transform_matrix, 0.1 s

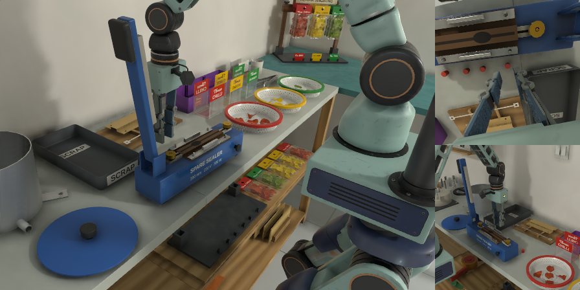R 487 121 879, 1 1 -100, -9 100 0, 28. Base. Camera -65 735 1307, 47 -74 -49, -82 -57 7
matrix: -0.996 -0.091 0.006 0.487 -0.091 0.996 0.006 0.121 -0.007 0.005 -1.000 0.879; gripper: 0.028
base: 0.000 0.000 0.000

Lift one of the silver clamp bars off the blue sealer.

matrix: -0.887 -0.461 -0.001 0.479 -0.461 0.887 0.005 0.113 -0.001 0.005 -1.000 0.903
